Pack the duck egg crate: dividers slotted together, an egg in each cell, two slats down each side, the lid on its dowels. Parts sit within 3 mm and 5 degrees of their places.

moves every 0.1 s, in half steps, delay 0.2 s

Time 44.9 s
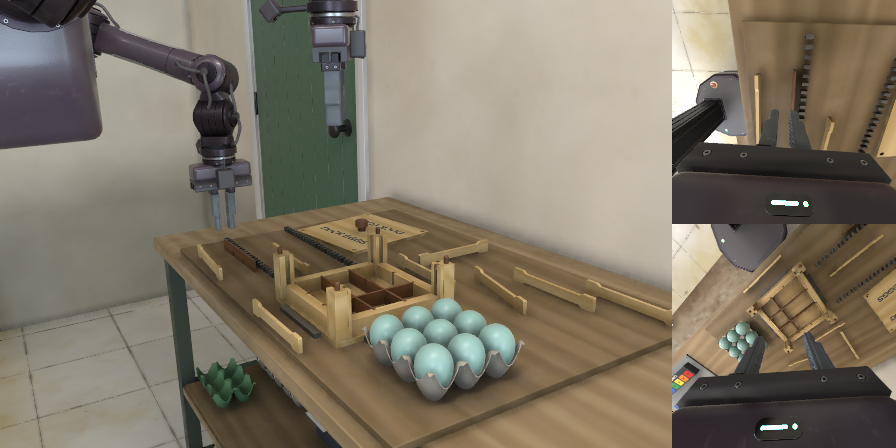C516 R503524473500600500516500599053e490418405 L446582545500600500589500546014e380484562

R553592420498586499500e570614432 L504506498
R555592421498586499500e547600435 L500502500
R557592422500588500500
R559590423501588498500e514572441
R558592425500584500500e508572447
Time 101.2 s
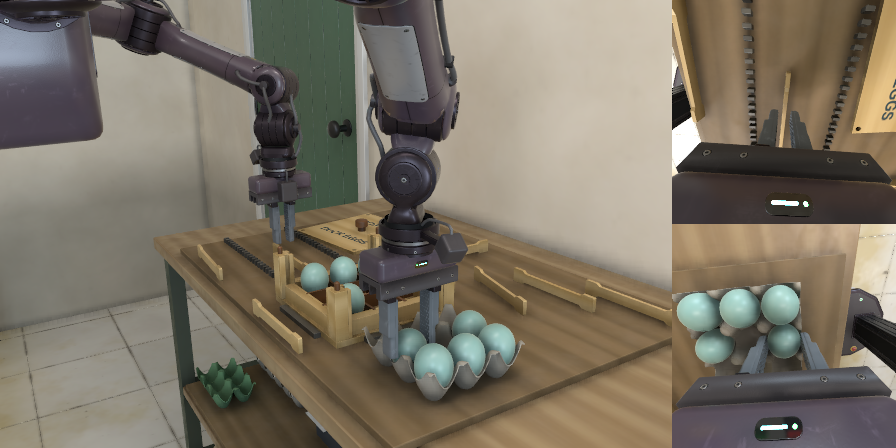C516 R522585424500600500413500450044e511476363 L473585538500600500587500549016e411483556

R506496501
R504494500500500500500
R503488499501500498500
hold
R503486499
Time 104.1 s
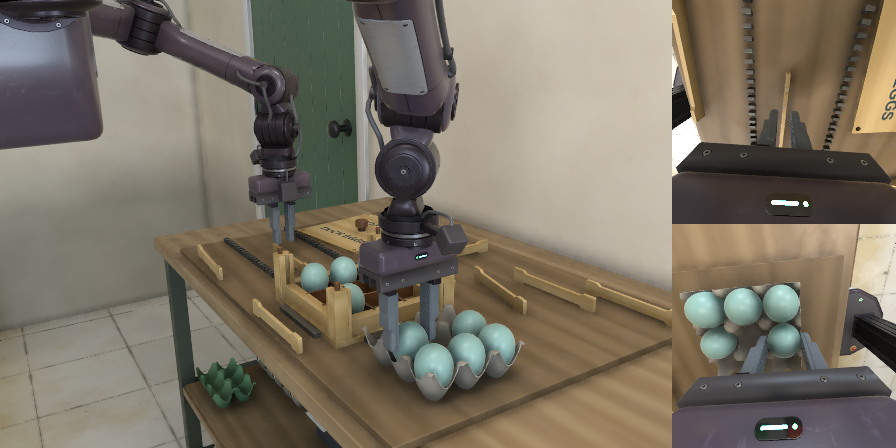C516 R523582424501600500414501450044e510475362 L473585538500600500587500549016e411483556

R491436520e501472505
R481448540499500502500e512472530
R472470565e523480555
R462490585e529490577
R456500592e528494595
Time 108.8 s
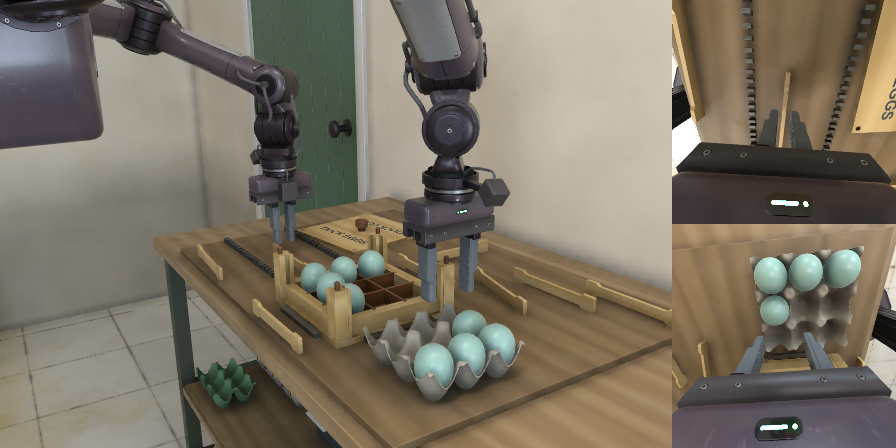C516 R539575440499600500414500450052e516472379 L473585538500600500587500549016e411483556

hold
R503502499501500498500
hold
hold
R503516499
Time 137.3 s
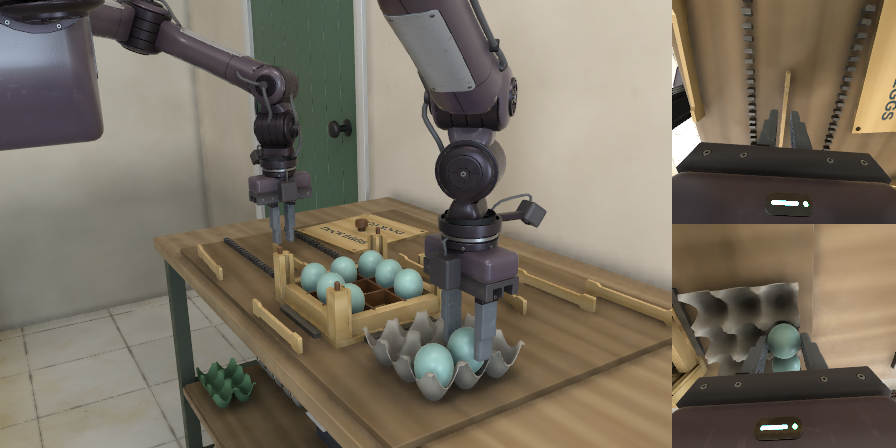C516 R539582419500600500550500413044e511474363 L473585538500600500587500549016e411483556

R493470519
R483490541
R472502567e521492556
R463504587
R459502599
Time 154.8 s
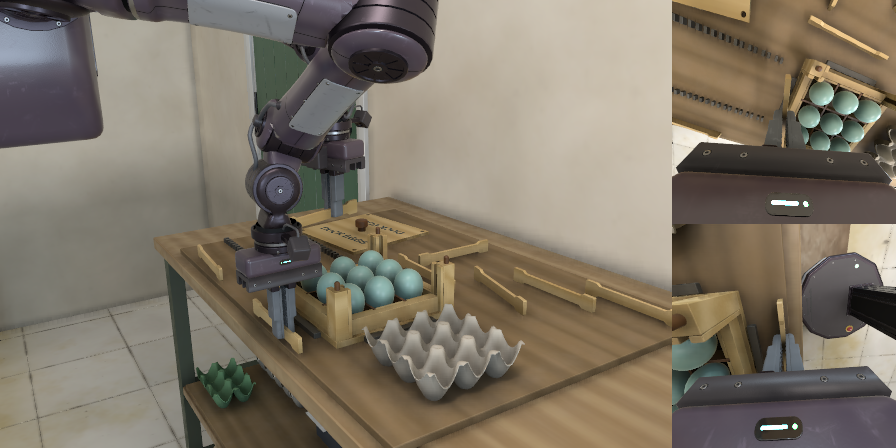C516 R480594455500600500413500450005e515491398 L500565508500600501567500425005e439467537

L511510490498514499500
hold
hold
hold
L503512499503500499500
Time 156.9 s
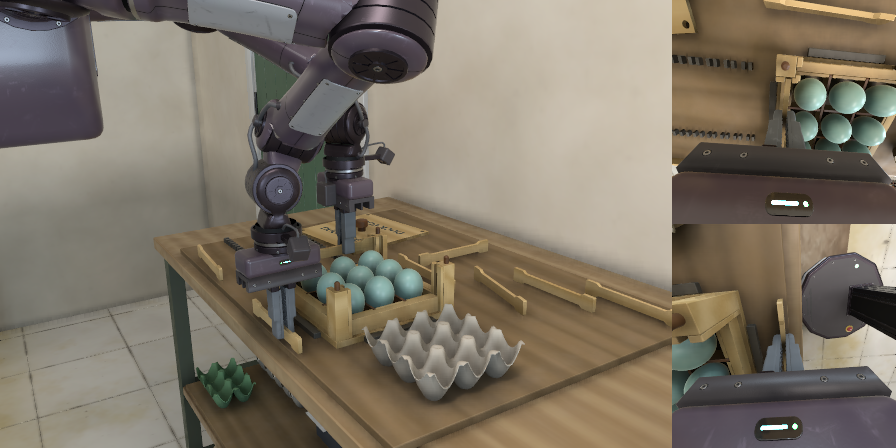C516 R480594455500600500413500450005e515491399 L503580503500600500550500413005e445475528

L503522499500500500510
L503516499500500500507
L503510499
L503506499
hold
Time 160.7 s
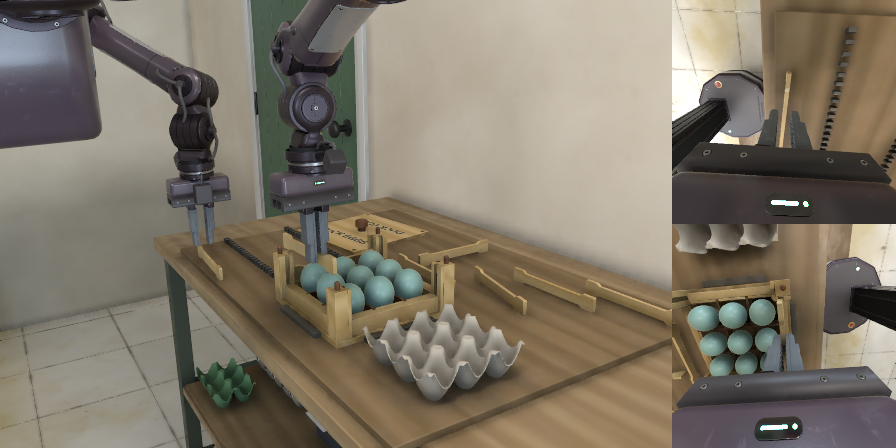C516 R493569464502600498413501450005e517474402 L434585538500600500589500545016e378478563

R503516499e497506512
hold
R503504499
hold
R503504499
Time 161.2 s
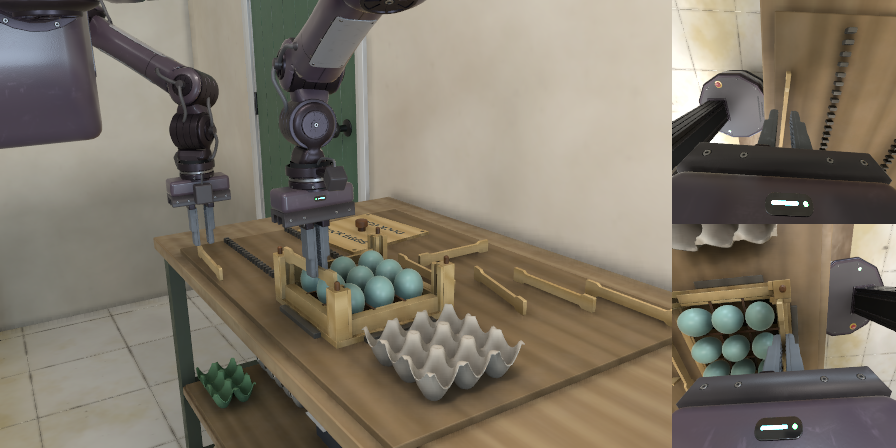C516 R493575464502600498413501450005e517476403 L434585538500600500589500545016e378478563

R503510499502500504500
R503518499504500505500
R503524499503500502500
R503528499
R503530499
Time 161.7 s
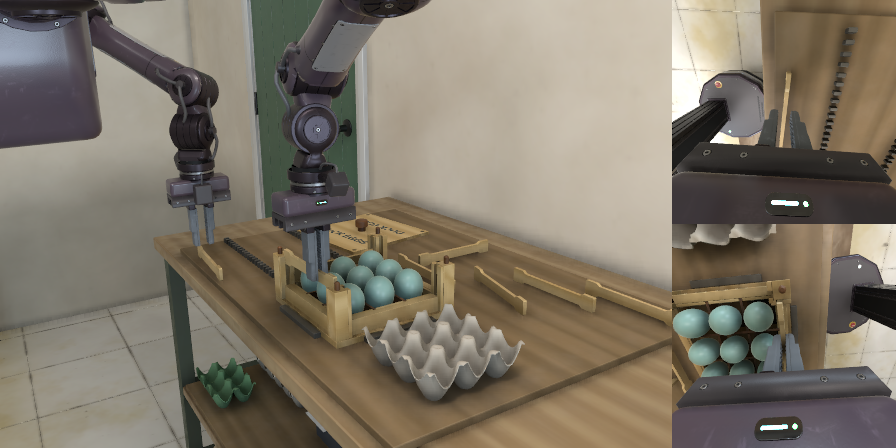C516 R493577464500600499413500450005e517477401 L434585538500600500589500545016e378478563

R503530499
R503528499
R503522499500500500510
R503514499500500500507
R503510499
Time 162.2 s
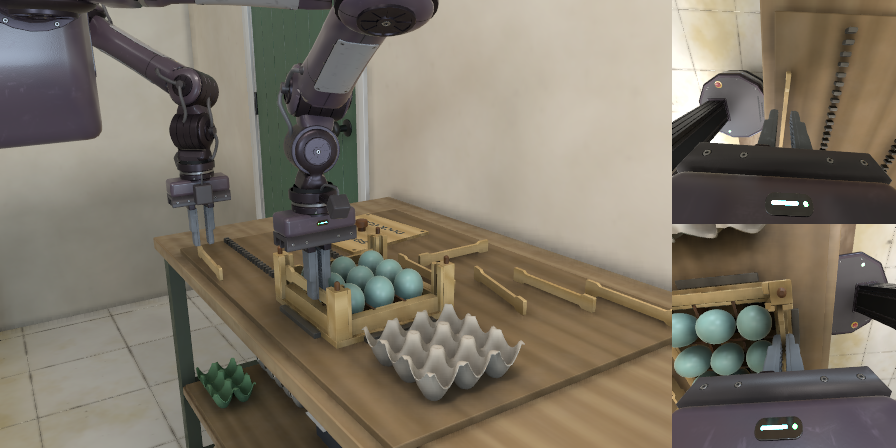C516 R493584464500600500413500450005e516481402 L434585538500600500589500545016e378478563

hold
hold
hold
hold
hold
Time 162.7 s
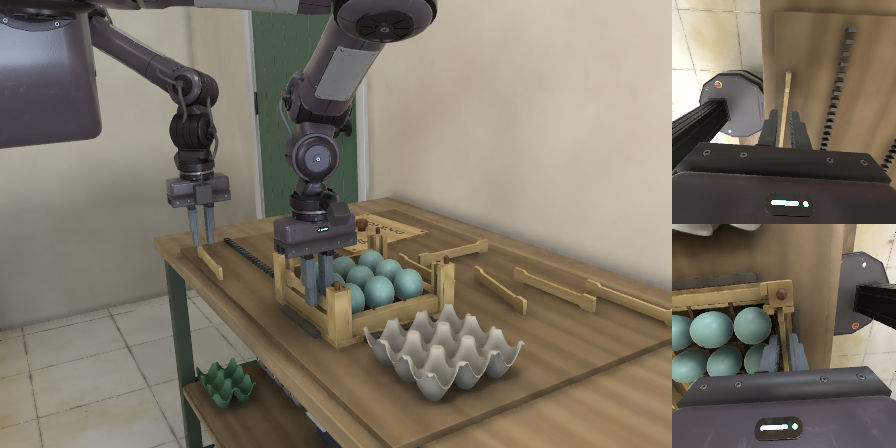C516 R493586464500600500413500450013e516482402 L434585538500600500589500545016e378478563

R503488499
R503468499500498500500
R511444497500494500500
R524426491500488500500e506448482
R552430479500474500500e503442467
R581446468499458502500
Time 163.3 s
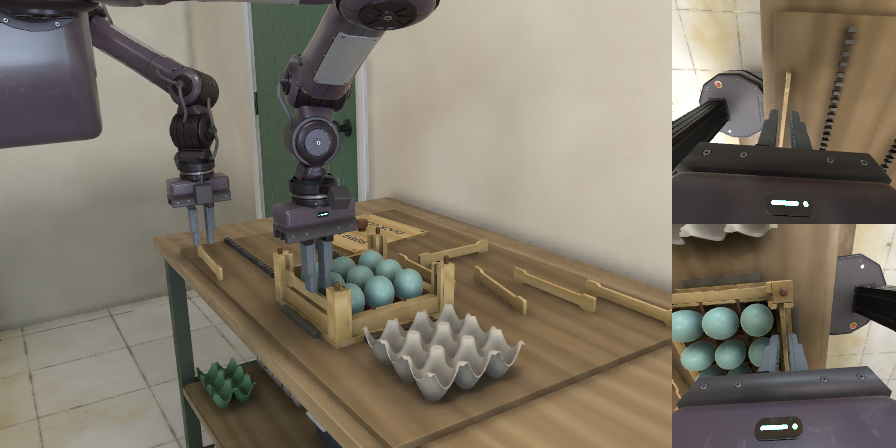C516 R493580464500600500414500449012e517478400 L434585538500600500589500545016e378478563

R605472459499444502500
R617492457500436500500
R615502458500436500500
R601504462500444500500e496482479
R573504473500460500500e498484496
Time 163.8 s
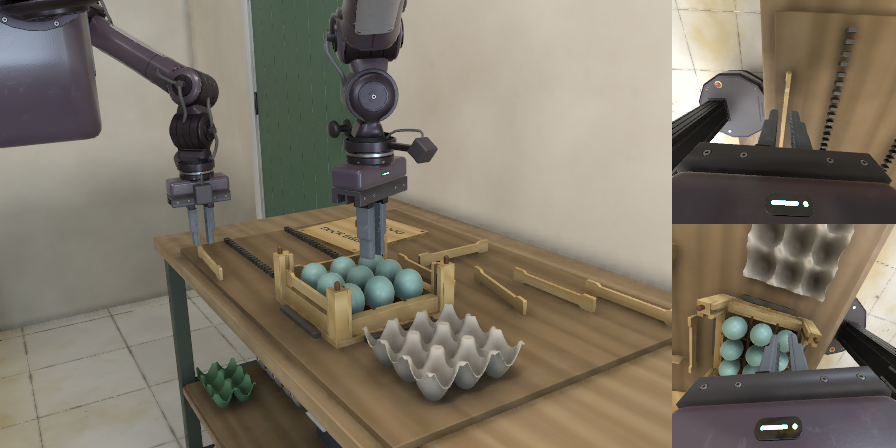C516 R513565456500600500439500421012e517468387 L434585538500600500589500545016e378478563

R544502484500474500500
R523502492
hold
R503504499500500500500
hold
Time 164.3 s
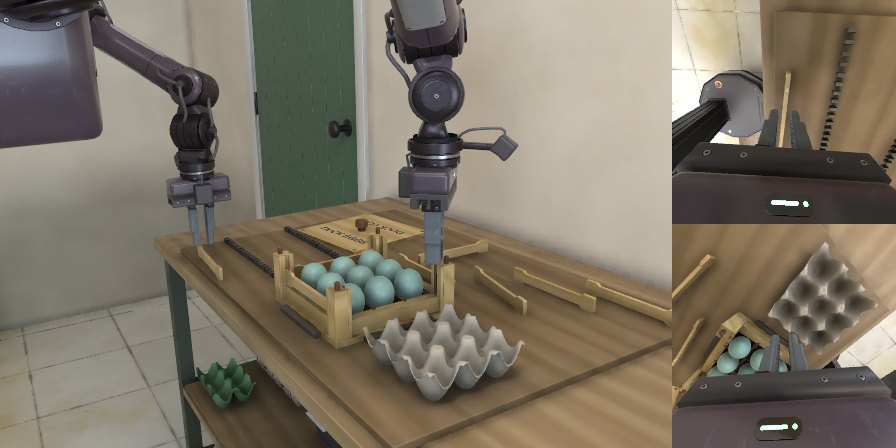C516 R533565448500600500474500403012e516465383 L434585538500600500589500545016e378478563

L503504499
L504514500
L504528500
L504538500500502500500
L504538500500502500484
L503528499
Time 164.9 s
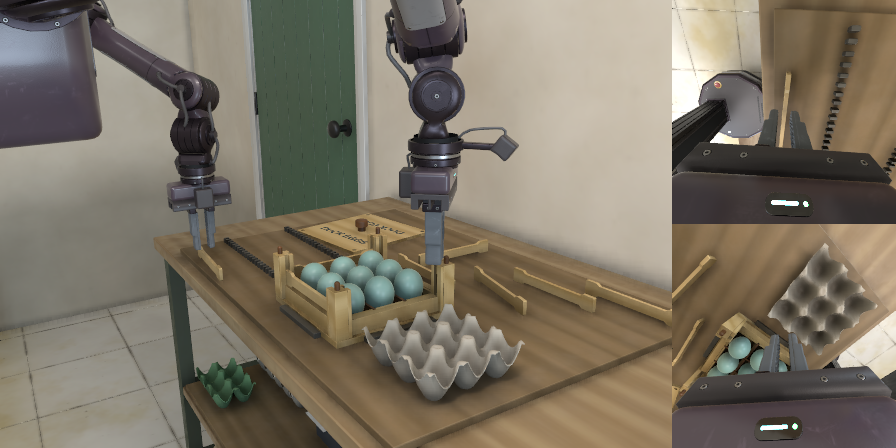C516 R533565448500600500474500403012e516465383 L434588538500600500589500545016e379480563

L503514499
hold
hold
R503504499
hold
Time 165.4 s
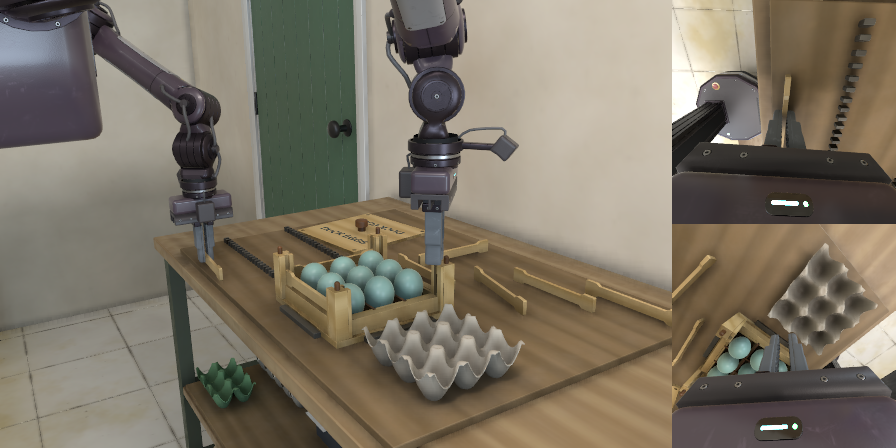C516 R533565448500600500474500403012e516465383 L434594538500600500590500545005e381482563

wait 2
L505488496
L511468490
L526442471500498500500
L544422449
L564414426e564466501
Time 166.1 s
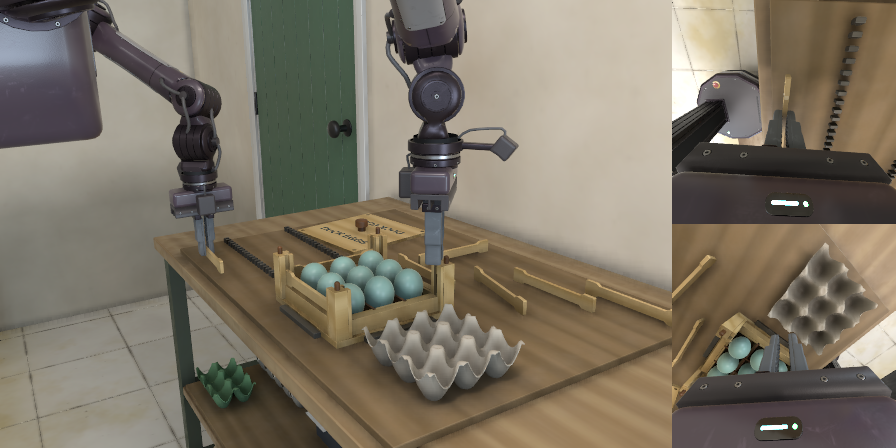C516 R533565448500600500474500403012e516465383 L435590538500600500590500545005e380481563

L578416409499498502500
Re500494504 L585434401499496502500e612468479
L583456400e617464466
L582478402500498500500e615474454
L583496400500496500500e614476439
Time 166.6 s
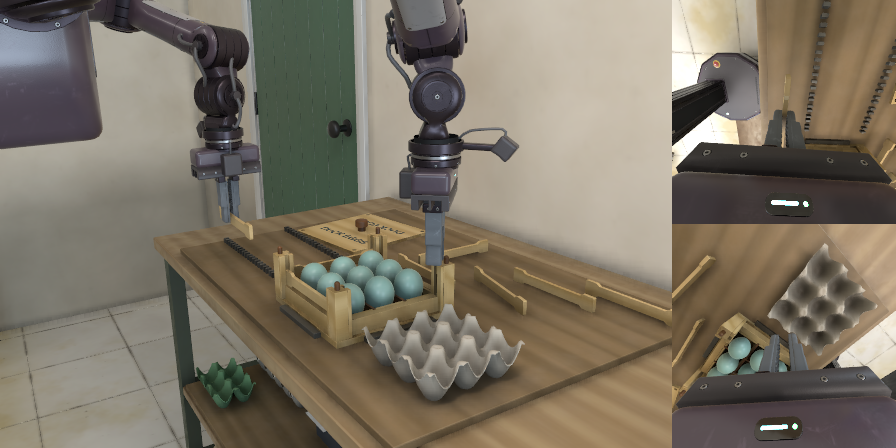C516 R533565448500600500474500403012e516465384 L455567514500600500588500547005e402473560

L583502400e606484430
L583502400500498500500e596494422
L578504406e581486420
L569506417498498499500e563484423
L549510443e538502450
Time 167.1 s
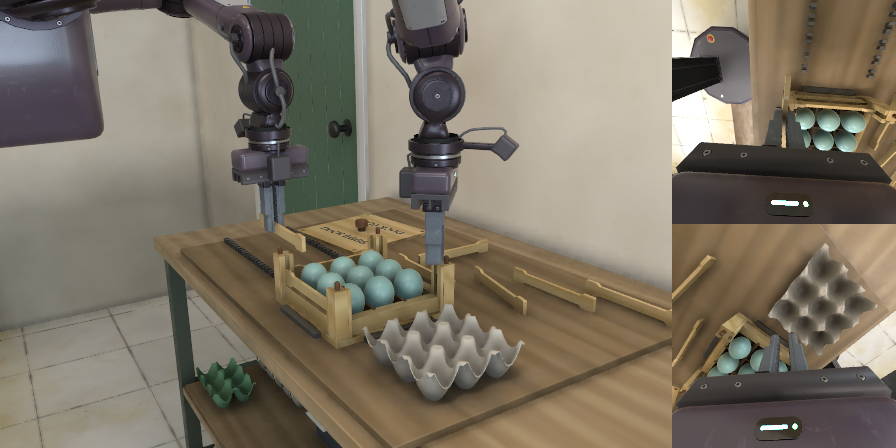C516 R533565448500600500474500403012e516464384 L477565487499600500587500549005e435468541

L531510467e520508474
L515510486e508500486
Le500502500
hold
hold
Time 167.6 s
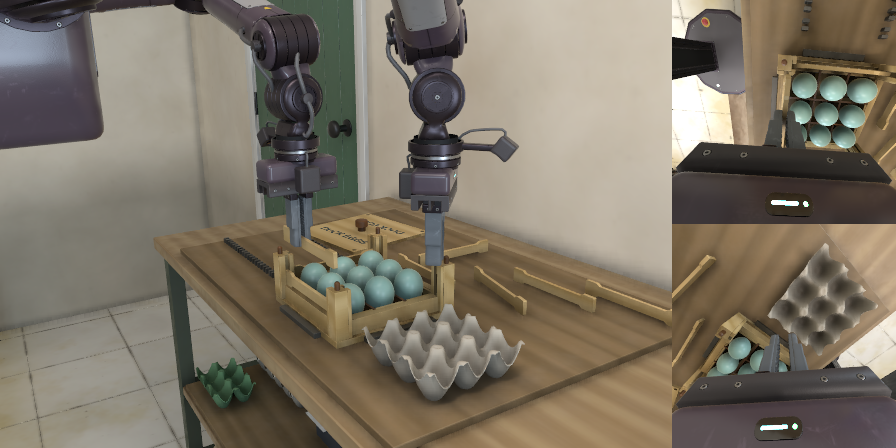C516 R533566448500600500474500403012e516465384 L486567475500600500587500550005e446468527

hold
hold
L503512499503500502500
L501522498505500503500
L501528498
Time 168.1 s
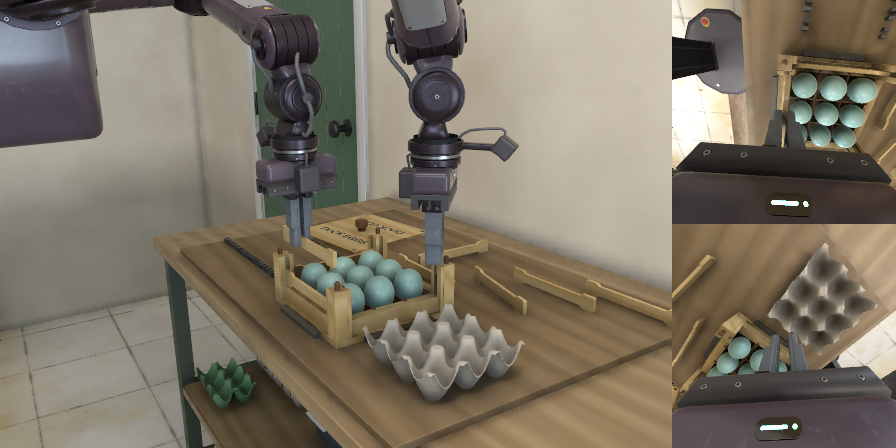C516 R533565448500600500474500403012e516465384 L486567475500600500587500550005e446468527

L503528499
L503528499
L503526499
L503518499
L503508499502500501500
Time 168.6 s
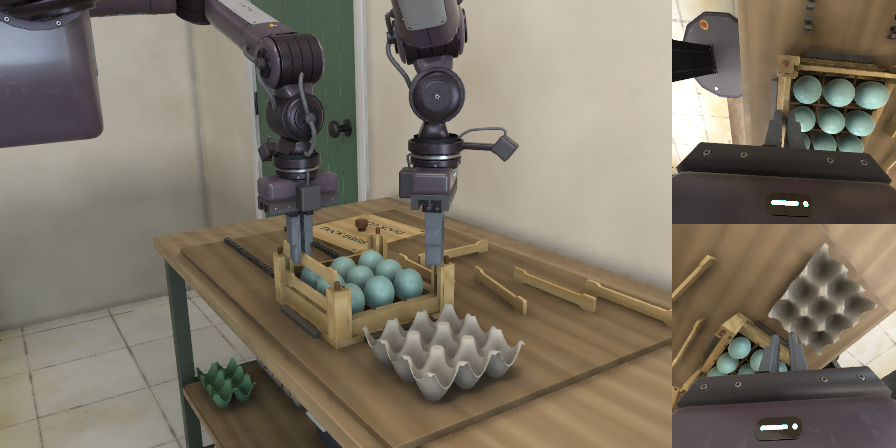C516 R533565448500600500474500403012e516465384 L486574475499600502587500550005e447472525

hold
hold
L503510499497500498500
L503518499495500497500
L503522499
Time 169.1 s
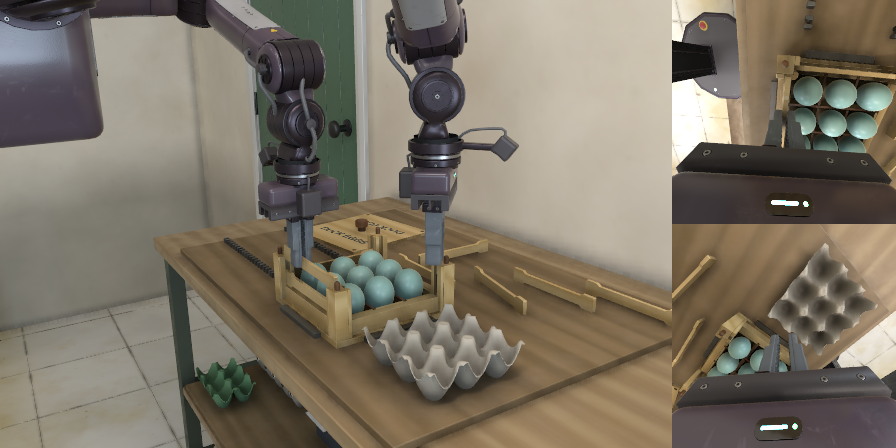C516 R533565448500600500474500403012e516465384 L486575475498600503587500550005e448473524

L503520499500500500510
L503516499500500500508
L503512499
hold
hold
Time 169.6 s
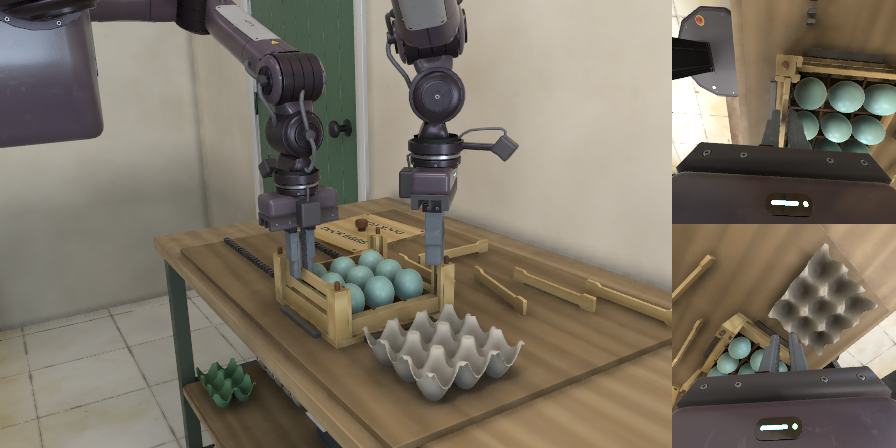C516 R533565448500600500474500403012e516465384 L486579475500600500587500550010e447476525

L503502499
hold
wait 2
L503492499e500486504
L503478499e497474505
L503462499
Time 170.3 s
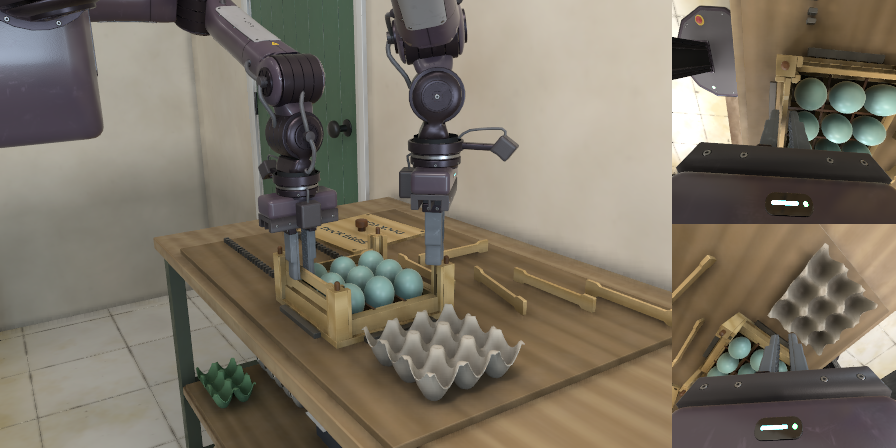C516 R533565448500600500474500403012e516465384 L486580475500600500587500550013e447476525

L503452499
L501458498
L501472498
L503490499
hold
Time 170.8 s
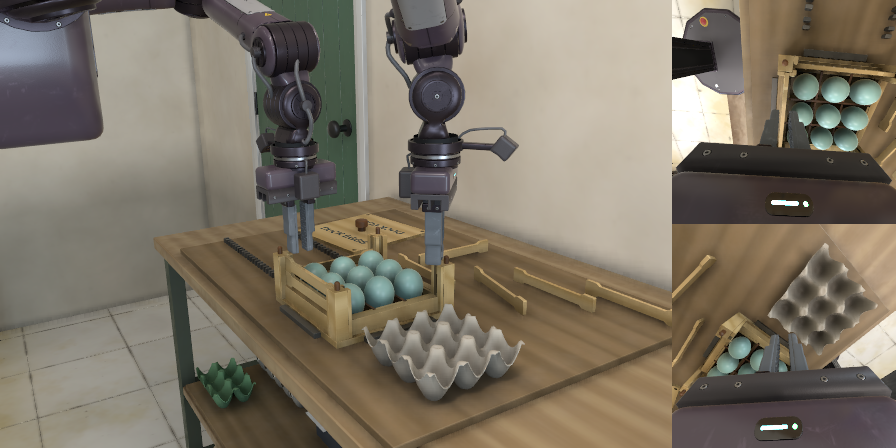C516 R533565448500600500474500403012e516465384 L486568475500600500587500550013e446469527

L503504499
hold
B500500501
B500499506
B500497515
B500495526
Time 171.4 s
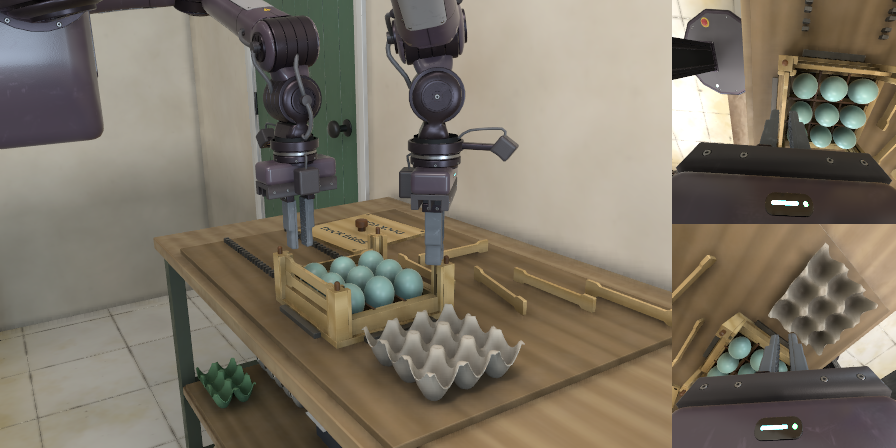C516 R533565448500600500474500403012e516465384 L486567475500600500587500550013e446468527

B500493537
B500492546
B499490555
B499488562
B499487568
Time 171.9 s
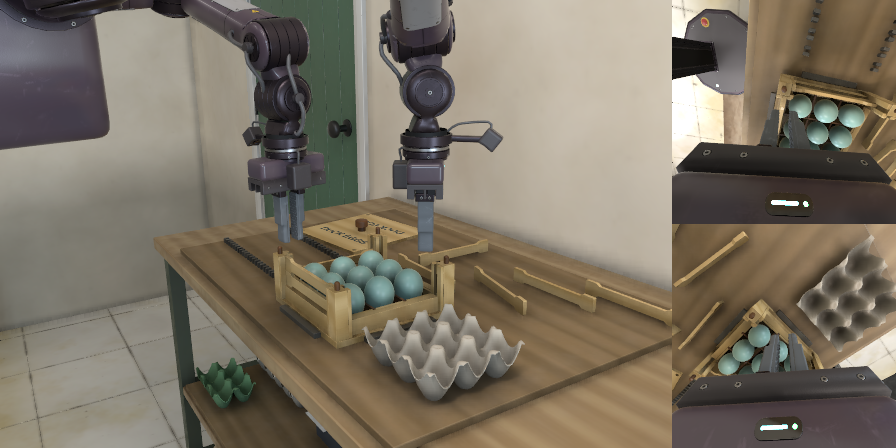C516 R532565464500600500487500401012e523465396 L481567485500600500579500561013e437469529

B500486572
B500486575
B500486576
B501486577
B501487575
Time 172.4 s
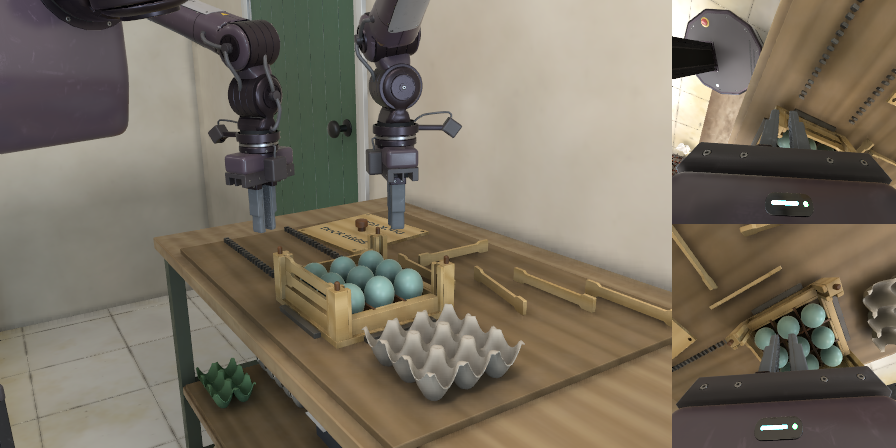C516 R524565490500600500512500401012e532465424 L470567498500600500562500579013e414469530

B501488572
B501489567
B501489561
B501491553
B500492545
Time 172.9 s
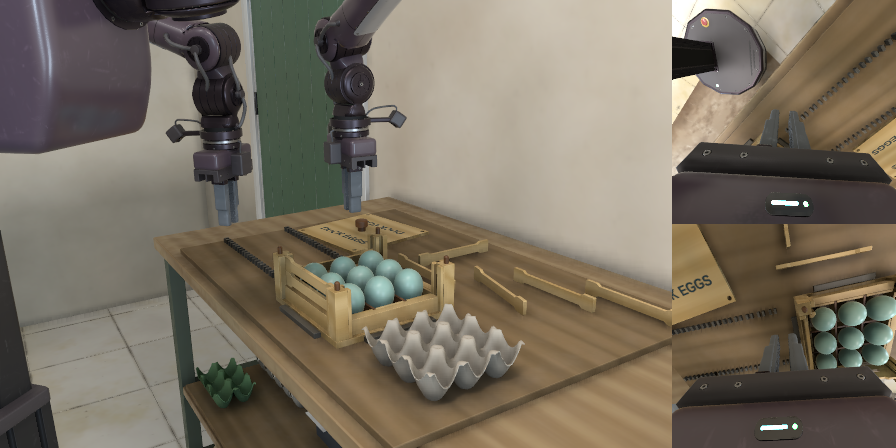C516 R505565520500600500542500409012e533465456 L451567511500600500535500594013e390469525

B500494535
B500495525
B500497514
hold
hold
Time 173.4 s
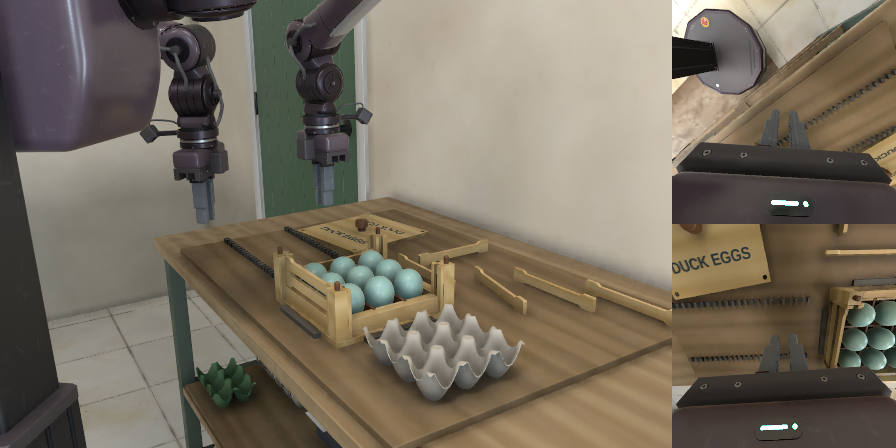C516 R493565531500600500554500416012e530465474 L442567514500600500521500598013e378469520

R512504495500510500504 B500500500
R524504491500522500500
R543504479500540500500
R562504469500558500500
R576504461499572502500
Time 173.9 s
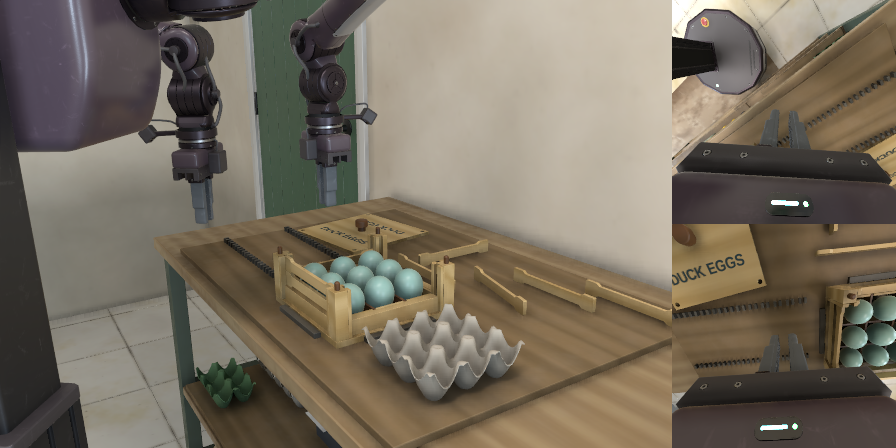C516 R496565529500600500544500410012e531465474 L441567515500600500521500598013e377469519

R584504454499580502500
R587508454500584500500e537506429
R586516455500584500500e530506432
R585536457500584500500
R586558455498584499500
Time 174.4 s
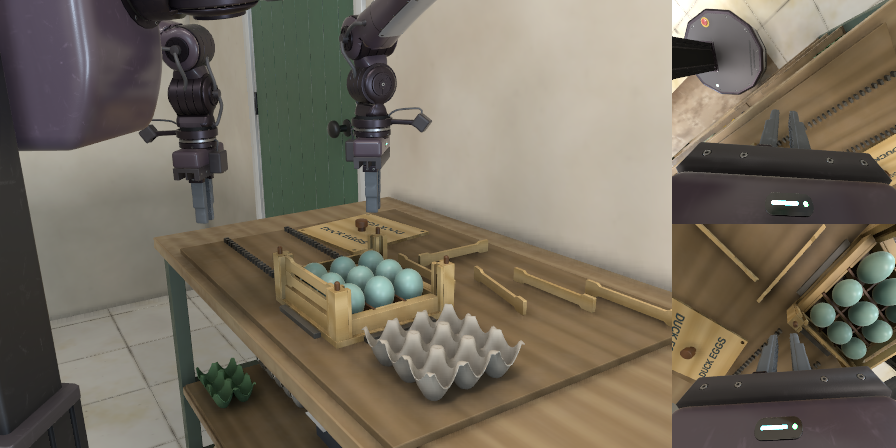C516 R518566517500600501472500404016e542469456 L442567514500600500521500598013e377468519

R580574458498576499500
R569578466500564500500
R548564477500546500500
R529542487500528500500
R514522496500512500500
